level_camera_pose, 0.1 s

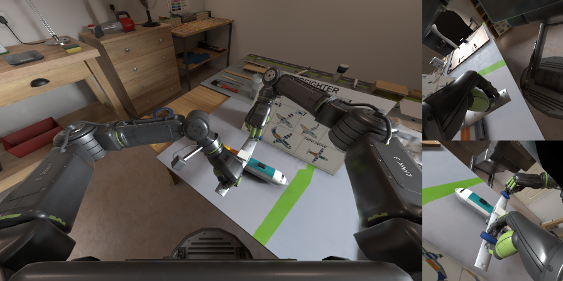R 190 436 401, 3 100 -1, -54 1 -84, 21, tips 15 28 124, 24 64 125, 7 64 125, -11 43 56, -22 42 51. L 45 439 192, 0 100 0, -85 0 53, 0, tips 15 -42 124, 24 -50 125, 6 -50 125, -10 -42 60, -21 -40 55. Base. Head 0 49. Camera 532, 0 76 65, 100 0 0
R547609350503600499446501416021t500500500i500500500m500500500r500500500l500500500 L511610298500600500415500553000t500500500i500500500m500500500r500500500l500500500 B500500500 E500500

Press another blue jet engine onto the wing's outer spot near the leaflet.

R547609350503600499446501416024t500499500i500503500m500502500r500499502l500499501 Lt501497499i500502500m500501499
